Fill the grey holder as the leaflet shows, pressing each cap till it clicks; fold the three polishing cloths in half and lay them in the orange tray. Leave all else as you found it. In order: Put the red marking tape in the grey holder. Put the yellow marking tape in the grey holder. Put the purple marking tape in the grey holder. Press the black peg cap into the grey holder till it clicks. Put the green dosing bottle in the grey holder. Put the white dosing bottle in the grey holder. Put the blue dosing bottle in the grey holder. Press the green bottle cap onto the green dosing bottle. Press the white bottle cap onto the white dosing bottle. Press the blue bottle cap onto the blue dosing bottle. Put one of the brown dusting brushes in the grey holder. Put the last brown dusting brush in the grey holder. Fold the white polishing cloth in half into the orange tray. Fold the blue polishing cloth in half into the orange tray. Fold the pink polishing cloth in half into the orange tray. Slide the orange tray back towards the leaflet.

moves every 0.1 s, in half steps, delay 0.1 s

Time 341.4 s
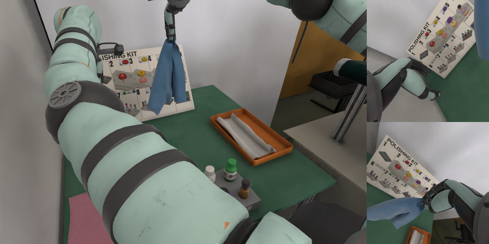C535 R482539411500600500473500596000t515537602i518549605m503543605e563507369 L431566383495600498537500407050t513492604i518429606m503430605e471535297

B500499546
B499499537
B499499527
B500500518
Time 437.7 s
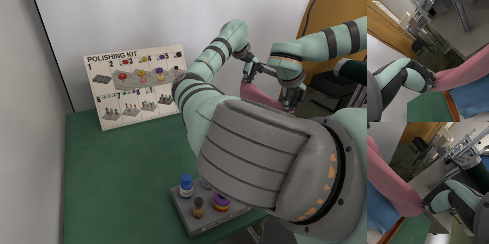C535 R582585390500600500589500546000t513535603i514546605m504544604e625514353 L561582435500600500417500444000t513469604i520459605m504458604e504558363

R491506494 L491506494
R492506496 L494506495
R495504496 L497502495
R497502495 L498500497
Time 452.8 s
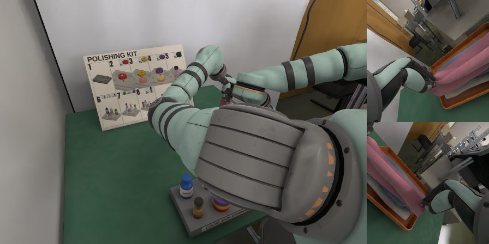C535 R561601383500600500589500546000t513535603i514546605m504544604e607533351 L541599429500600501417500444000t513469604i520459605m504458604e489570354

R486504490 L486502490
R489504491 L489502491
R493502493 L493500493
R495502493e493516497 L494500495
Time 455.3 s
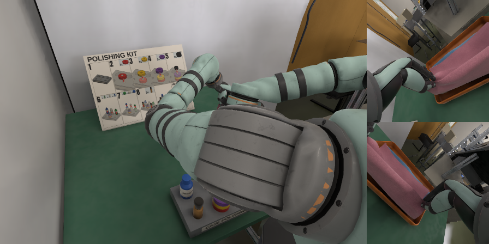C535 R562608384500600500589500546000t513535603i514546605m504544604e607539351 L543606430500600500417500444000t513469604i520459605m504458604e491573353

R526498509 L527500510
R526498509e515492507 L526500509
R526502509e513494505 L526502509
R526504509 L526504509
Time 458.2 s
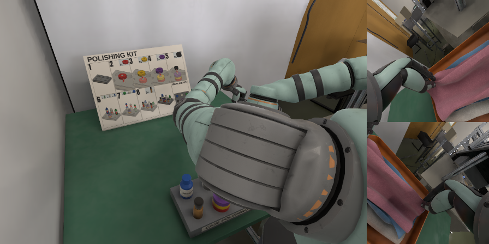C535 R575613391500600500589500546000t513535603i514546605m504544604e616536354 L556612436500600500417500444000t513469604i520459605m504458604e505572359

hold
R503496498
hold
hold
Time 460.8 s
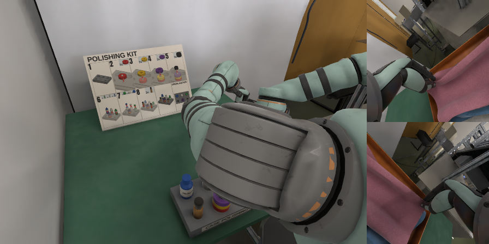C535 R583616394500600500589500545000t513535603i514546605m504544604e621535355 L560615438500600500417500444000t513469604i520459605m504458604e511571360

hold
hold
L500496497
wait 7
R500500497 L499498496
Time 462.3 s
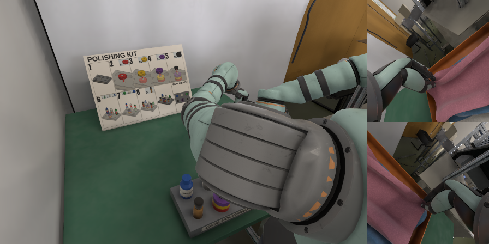C535 R583617394500600500589500545000t513535603i514546605m504544604e620536355 L559617438500600500417500444000t513469604i520459605m504458604e510572359

R493506493 L493504493
R490506492 L491502494
R490504492 L491502494
R491502491 L493502493
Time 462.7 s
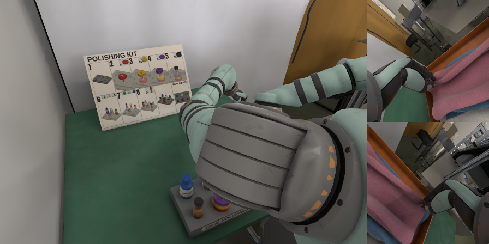C535 R580619393500600500589500545000t513535603i514546605m504544604e617538354 L557619437500600500417500444000t513469604i520459605m504458604e509573359

R493500493 L495500493
R494498495 L497498495
R495498493 L497498495
R497498495
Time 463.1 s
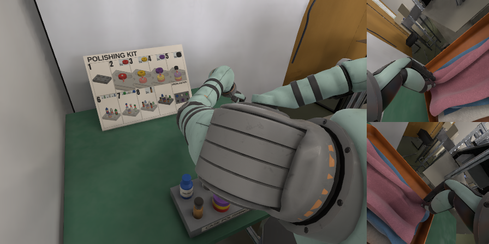C535 R578620392500600500589500545000t513535603i514546605m504544604e616538354 L556619437500600500417500444000t513469604i520459605m504458604e507574358

R498498497 L499498496
R499498496
L499496496
hold
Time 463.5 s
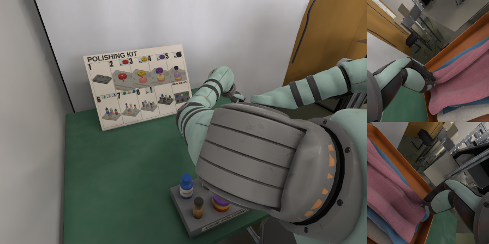C535 R578620392500600500589500545000t513535603i514546605m504544604e615539354 L556619436500600500417500444000t513469604i520459605m504458604e507574358

hold
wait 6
R503498498 L502496499
R504498499
R507496500 L504496499
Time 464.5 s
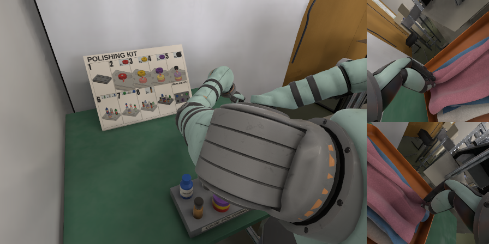C535 R578620392500600500589500545000t513535603i514546605m504544604e615539354 L556619437500600500417500444000t513469604i520459605m504458604e507574358

R509496499 L506496498
R511496502 L509494499
R514496502 L510494500
R514496502 L510496500
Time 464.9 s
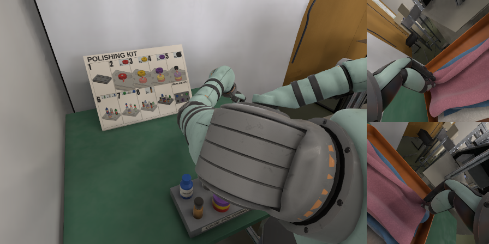C535 R580620393500600500589500545000t513535603i514546605m504544604e617538354 L557619437500600500417500444000t513469604i520459605m504458604e509573358

R513498501 L508496501
R513498501 L507494500
R511496502 L506494498
R507496500 L506496498
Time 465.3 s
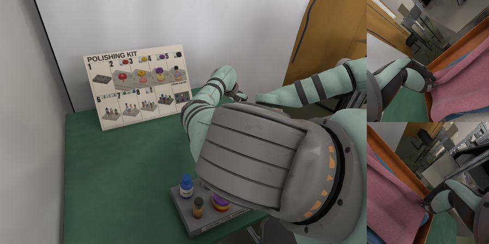C535 R583620394500600500589500545000t513535603i514546605m504544604e619538355 L559619438500600500417500444000t513469604i520459605m504458604e510573359

R506496498 L504496499
R506496498 L503496498
R504496499 L503496498
hold
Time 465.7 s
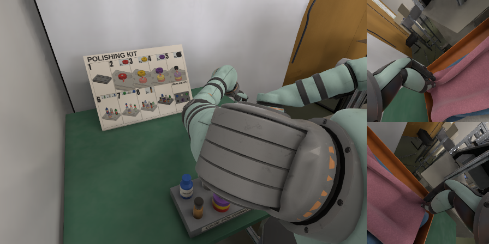C535 R583620394500600500589500545000t513535603i514546605m504544604e619538355 L559619438500600500417500444000t513469604i520459605m504458604e511572359

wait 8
Rt502514494i502487495m500497499 L500494497t502483493i496511495m500503498
R502494496t501504498i503494497m500504500 L500492497t501492497i497502499m499496501
Rt500490501i503507500m500511501 L502492496t500506500i498489501m499488501
Rt499484501i502514500m500515501 Lt500512501i499484501m500483502
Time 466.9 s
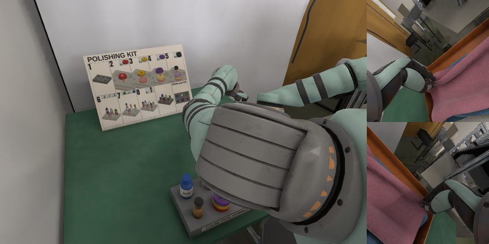C535 R583619394500600500589500545000t514534603i516547605m504546604e620537355 L559619438500600500417500444000t512469604i519458605m504456604e511572359

Rt499483501i501515500m500513501 Lt500515501i499482500m500485501
Rt500490501i501509501 Lt500509501
Ri500503500 Lm500497500
Li500498500
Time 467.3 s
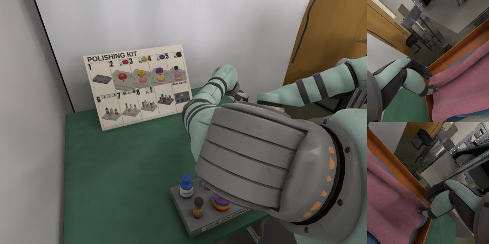C535 R583619394500600500589500545030t513518604i518561605m504560605e620537355 L559619438500600500417500444030t512482605i517440605m504439605e511572359

hold
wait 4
R502494499 L500492497
R502490499 L500490497
R503484498 L502484496
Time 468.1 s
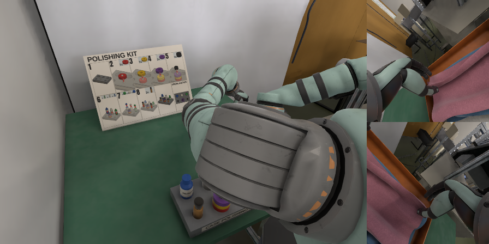C535 R583619394500600500589500545030t513518604i517561605m504561605e620537355 L559618438500600500417500444030t512482605i518439605m504439605e511572359

R502478496 L502478496
R500470497 L499472496
R500464497 L497466495
R497458495 L494460495
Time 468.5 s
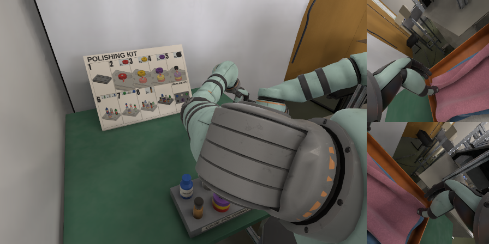C535 R583613394500600500589500545030t513518604i517561605m504561605e620532355 L559613438500600500417500444030t513482605i518439605m504439605e509571360

R493456493 L490456492
R489454491 L487454492
R486454490 L484454492
R486456490 L481454491
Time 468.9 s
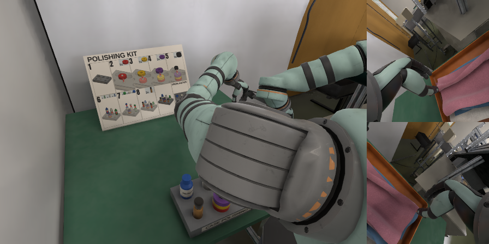C535 R581605393500600500589500545030t513518604i517561605m504561605e619525354 L556605437500600500417500444030t513482605i518439605m504439605e504568360

R486456490 L483456490
R486458490 L483458493
R488460489 L485460493
R489464491 L487464492
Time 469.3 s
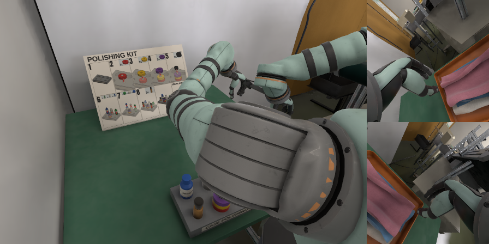C535 R577596391500600500589500545030t513518604i517561605m504561605e617519352 L552596436500600501417500444030t513482605i518439605m504439605e500565360

R490468492 L487468492
R493474493 L488472494
R494476492 L494476495
R495480493 L495478496
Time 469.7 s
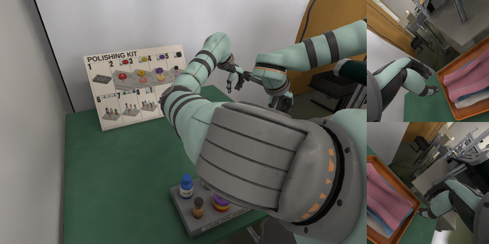C535 R575590390500600500589500545030t513518604i517561605m504561605e616515351 L549590435500600500417500444030t513482605i518439605m504439605e497563360

R497484495 L495482496
R498488497 L497488495
R500492497 L499492496
hold
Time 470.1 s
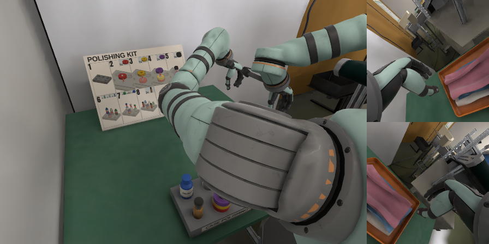C535 R574587389500600500589500545030t513518604i517561605m504561605e615514351 L548587435500600500417500444030t513482605i518439605m504439605e497562360

hold
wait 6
R501498494500498500500t500495500i500505500m500505500 L497494495
R501500492500496500500t500490500i500510500m500510500 L490494490500498500500
R504504488500494500500e511508505 L481494487500494500500
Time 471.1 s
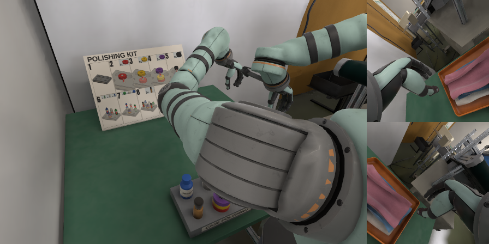C535 R574587389500600500589500546035t513516605i517563605m504563605e616514351 L547587434500600500417500444030t513482605i518439605m504439605e495562360

R506506484500490500500 L470492482500492500500
R507510478500486500500 L461492476500490500500
R506514474500484500500 L450490471498488501500
R507518471500482500500 L441490465498484501500
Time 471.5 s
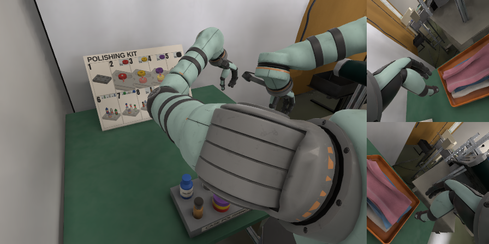C535 R574590385500600500584500555050t513508604i517570605m504571605e619514352 L538586429500600500422500437030t513482605i518439605m504439605e486564355

R509520467500478500500 L435488463500482500500
R509522464500478500500 L429488462500482500500
R509522464500478500500 L428488460498482501500
R507522465498476501500 L428488460498482501500
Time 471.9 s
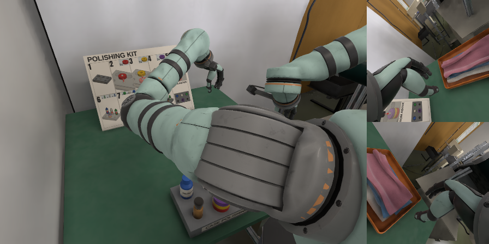C535 R576595378500600500575499567050t513508604i517570605m504571605e623515353 L524584422500600501431500428030t513482605i518439605m504439605e471563345

R507522465498476501500 L428488460497482500500
R509520467500478500500 L432488462497482500500
R508518470500480500500 L437488466500482500500
R507516471500484500500 L444490469500486500500
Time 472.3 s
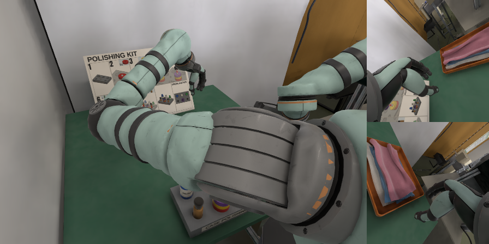C535 R577601371500600500560500580050t513508604i517570605m504571605e625516353 L507582413500600500443500418030t513482605i518439605m504439605e460560334

R506514474500486500500 L452490473498488501500
R507512478500486500500 L457492477498488501500
R506510481500488500500e508512504 L465494478498490501500
R504508485500490500500 L473494482500492500500
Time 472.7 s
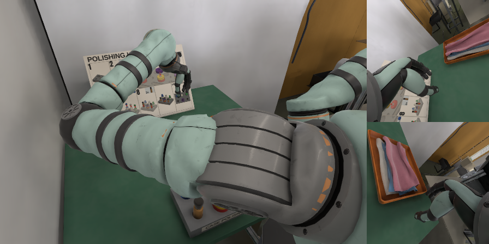C535 R578604366500600500551500586050t513508604i517570605m504571605e626517354 L497581408500600500451500413030t513482605i518439605m504439605e454556325

R504506488500494500500 L479494488500494500500
R503502490500496500500 L486494490
R501500494 L493494493500498500500
hold
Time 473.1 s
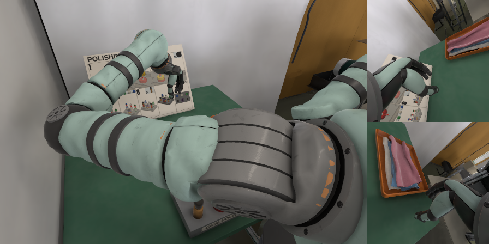C535 R578605364500600500548500588050t513508604i517570605m504571605e626518354 L493580406500600500453500412030t513482605i518439605m504439605e452555322

R503498498 L500498497
hold
hold
hold
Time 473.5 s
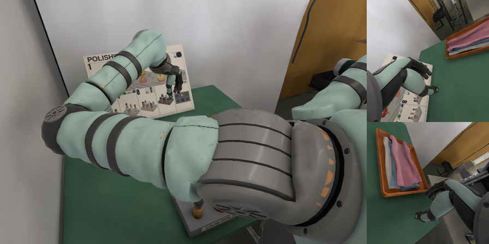C535 R579606364500600500548500588050t513508604i517570605m504571605e626518354 L493580406500600500453500412030t513482605i518439605m504439605e452555322

hold
hold
L502496499
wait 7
L506498498t500502500i500499500m500498500
L512500499500502500500t500505500i500495500m500495500
L518502502500506500500
L527504503500508500500
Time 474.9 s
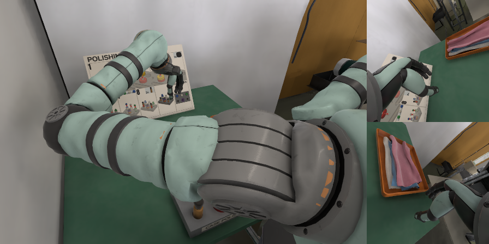C535 R579606364500600500548500588050t513508604i517570605m504571605e626518354 L495581407500600500452500413037t512486605i518435605m504435605e452556323

L535508505500508500500
L541512506500510500500
L549514507500512500500
L555516508500514500500
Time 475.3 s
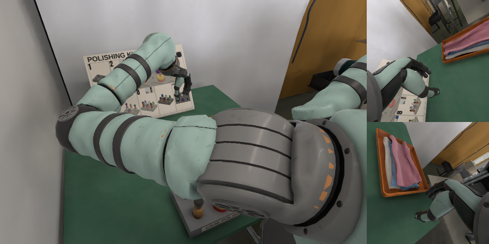C535 R579606364500600500548500588050t513508604i517570605m504571605e626518354 L503584409500600499445499417040t512487605i518434605m504434605e456559329

L559518510501516502500
L559520510500516500500e536532534
L559520510502516499500
L559518510502516499500
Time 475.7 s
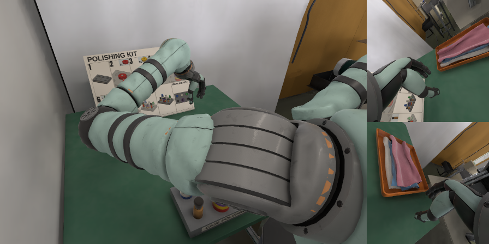C535 R579606364500600500548500588050t513508604i517570605m504571605e626518354 L515589411499600499436499423040t512487605i518434605m504434605e463565336

L559518510500516500500
L559518510500516500500
L559518510502516499500
L560518509502516499500
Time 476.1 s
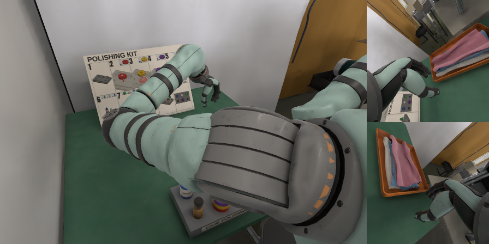C535 R579606364500600500548500588050t513508604i517570605m504571605e626518354 L529595415500600499426499433040t512487605i518434605m504434605e472569342

L559518510500514500500
L559520510501514502500
L559518510503516500500
L559518510502516499500
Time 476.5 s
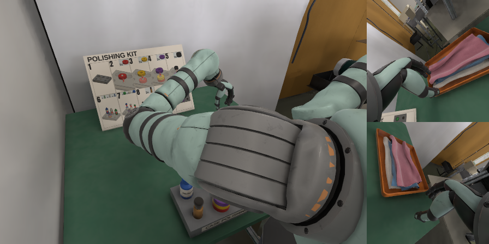C535 R579606364500600500548500588050t513508604i517570605m504571605e626518354 L542600418499600499418499442040t512487605i518434605m504434605e481572348

L557520509502518499500
L556524510500518500500
L550532509500512500500
L543540509
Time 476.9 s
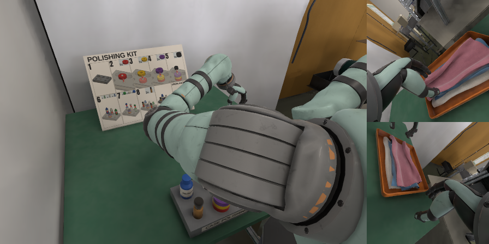C535 R579606364500600500548500588050t513508604i517570605m504571605e626518354 L554606420500600499412499452040t512487605i518434605m504434605e492575353

L529548507
L515554504
L507554500
L503548498
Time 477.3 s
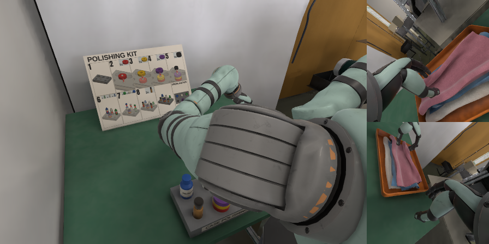C535 R579606364500600500548500588050t513508604i517570605m504571605e626518354 L558619422500600499412499453040t512487605i518434605m504434605e497579352

L500528497
hold
hold
hold
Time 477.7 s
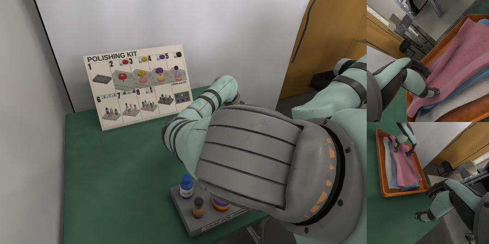C535 R579606364500600500548500588050t513508604i517570605m504571605e626518354 L558622422500600499412500453040t512487605i518434605m504434605e498581351

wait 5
L500502497
L500506497
hold
hold
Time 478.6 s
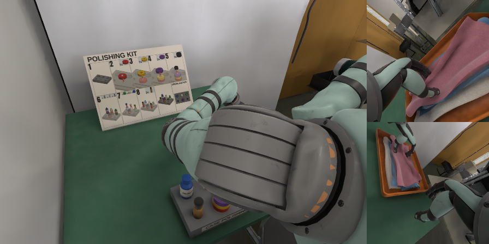C535 R579606364500600500548500588050t513508604i517570605m504571605e626518354 L558624422500600500412500453040t512487605i518434605m504434605e498581351

hold
Li500501500
L502498499t500505500i500496500m500495500
Lt500510500i500489500m500490500
L503498498t500515500i501481499m500485500
Lt500513500i500483499m500486500
Li500493500m500492500
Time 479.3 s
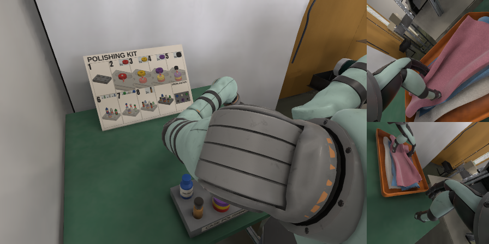C535 R579606364500600500548500588050t513508604i517570605m504571605e626518354 L558624422500600499412500453070t512501605i518416605m503420606e499582351

Li500501500
hold
Lt500498501i500503501m500501500
Lt501493501i500504501m500503500
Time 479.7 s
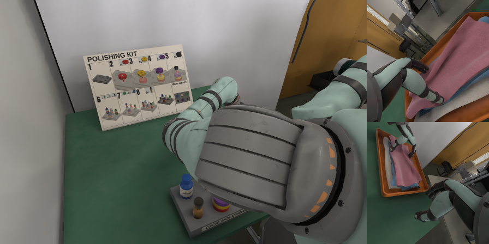C535 R579606364500600500548500588050t513508604i517570605m504571605e626518354 L558624422500600499412500453073t512503605i518418606m503418606e499582351

L503496498
Lt500492501i500505501m500503500
Lt500496500
L502496499t500499500i500501500
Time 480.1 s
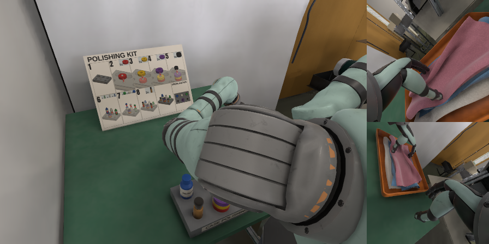C535 R579606364500600500548500588050t513508604i517570605m504571605e626518354 L558624422500600499412499453060t513495606i518423607m503421606e499581351

Lt500503499i500498499m500499500
L504496499t500504499
Lt500504499
hold
L503496498
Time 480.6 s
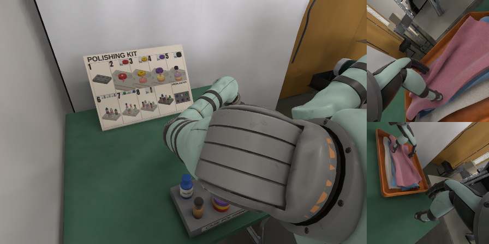C535 R579606364500600500548500588050t513508604i517570605m504571605e626518354 L559624422500600499412499453067t513500605i518420606m503420606e499581351

Li500499500
Lt500501500
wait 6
Lt500501500
L500494497
L500490497
L500482497
L502472499t500503500i500498500m500497500
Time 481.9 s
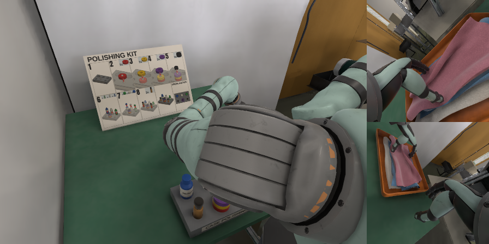C535 R579606364500600500548500588050t513508604i517570605m504571605e626518354 L559623422500600499412500453069t512502605i518420606m503420606e499581352

L500462497
L497452495m500498500
L485448493500496500500
L469448490500492500500e471490496
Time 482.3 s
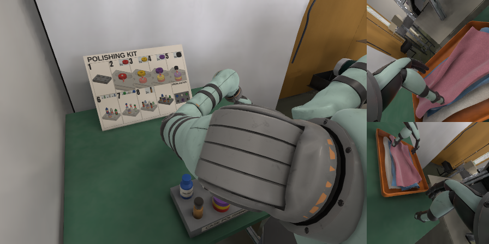C535 R579606364500600500548500588050t513508604i517570605m504571605e626518354 L558614422500600500412500452074t512504605i518418606m503417606e495577353

L454454486500488500500
L444462483500484500500
L441466483500484500500
L439468482498484501500
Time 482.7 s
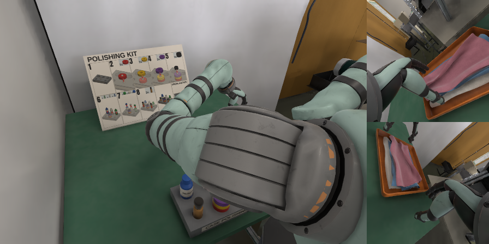C535 R579606364500600500548500588050t513508604i517570605m504571605e626518354 L545604419500600501419500442074t512505605i518418606m503417606e484575348

L440468484498484501500
L440470484500484500500
L440468484500484500500
L440468484498484501500
